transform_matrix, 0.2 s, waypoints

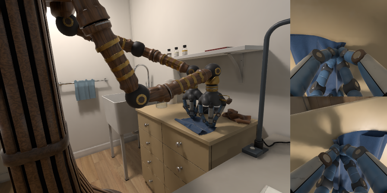R 679 -291 180, 0 0 -100, -55 84 0, 5, tips 0 -9 183, 8 3 180, 1 16 180, -10 1 184. L 717 -130 178, -1 0 -100, 84 54 0, 7, tips 0 11 182, 8 -2 179, 2 -16 180, -7 -1 182. Base. Camera 0 -781 494, 48 86 -18, 86 -50 -7
right matrix: -0.836 -0.549 -0.003 0.679 -0.549 0.836 0.003 -0.291 0.001 0.004 -1.000 0.180; gripper: 0.005; thumb: 0.000 -0.009 0.183; index: 0.008 0.003 0.180; middle: 0.001 0.016 0.180; ring: -0.010 0.001 0.184
left matrix: -0.542 0.840 -0.005 0.717 0.840 0.542 0.003 -0.130 0.005 -0.003 -1.000 0.178; gripper: 0.007; thumb: 0.000 0.011 0.182; index: 0.008 -0.002 0.179; middle: 0.002 -0.016 0.180; ring: -0.007 -0.001 0.182
base: 0.000 0.000 0.000

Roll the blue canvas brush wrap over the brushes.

right matrix: -0.823 -0.568 -0.003 0.682 -0.568 0.823 0.008 -0.291 -0.002 0.008 -1.000 0.180; gripper: 0.000; thumb: 0.000 0.007 0.176; index: -0.004 0.000 0.172; middle: 0.000 0.002 0.173; ring: 0.011 0.000 0.175
left matrix: -0.562 0.827 -0.008 0.719 0.827 0.562 -0.003 -0.129 0.002 -0.008 -1.000 0.180; gripper: 0.000; thumb: 0.000 -0.003 0.174; index: -0.004 0.000 0.172; middle: 0.000 -0.002 0.173; ring: 0.009 0.000 0.174
